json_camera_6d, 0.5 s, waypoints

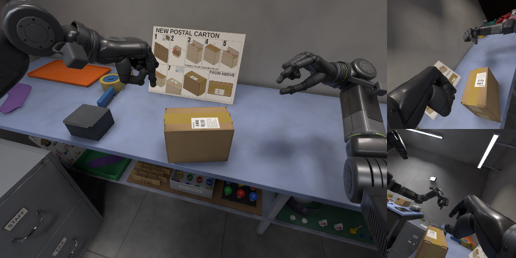R 230 -113 477, -85 50 15, -49 -67 -55, 9, tips 15 30 124, 15 64 125, 6 44 74, -10 40 66, -21 39 60. L -101 -112 449, 28 52 80, -74 66 -17, 0, tips 21 -44 80, 17 -48 124, 6 -44 74, -10 -40 66, -22 -39 60. Base. Head -6 36. Camera 1306, 1 -73 -68
{"right": {"position": [0.230, -0.113, 0.477], "rotation": [0.174, 0.548, -0.818, -0.490, -0.673, -0.554], "gripper": 0.009, "thumb": [0.015, 0.030, 0.124], "index": [0.015, 0.064, 0.125], "middle": [0.006, 0.044, 0.074], "ring": [-0.010, 0.040, 0.066], "little": [-0.021, 0.039, 0.060]}, "left": {"position": [-0.101, -0.112, 0.449], "rotation": [0.615, 0.545, -0.570, -0.736, 0.656, -0.167], "gripper": 0.000, "thumb": [0.021, -0.044, 0.080], "index": [0.017, -0.048, 0.124], "middle": [0.006, -0.044, 0.074], "ring": [-0.010, -0.040, 0.066], "little": [-0.022, -0.039, 0.060]}, "base": [0.000, 0.000, 0.000], "head": [-0.103, 0.628]}

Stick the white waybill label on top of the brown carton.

{"right": {"position": [0.231, -0.113, 0.478], "rotation": [0.174, 0.545, -0.820, -0.486, -0.677, -0.553], "gripper": 0.052, "thumb": [0.015, 0.000, 0.125], "index": [0.015, 0.094, 0.125], "middle": [0.006, 0.044, 0.073], "ring": [-0.010, 0.040, 0.066], "little": [-0.021, 0.039, 0.060]}, "left": {"position": [-0.101, -0.111, 0.449], "rotation": [0.615, 0.543, -0.572, -0.735, 0.657, -0.166], "gripper": 0.000, "thumb": [0.021, -0.044, 0.080], "index": [0.017, -0.047, 0.125], "middle": [0.006, -0.044, 0.074], "ring": [-0.010, -0.040, 0.067], "little": [-0.022, -0.039, 0.060]}, "base": [0.000, 0.000, 0.000], "head": [-0.102, 0.628]}
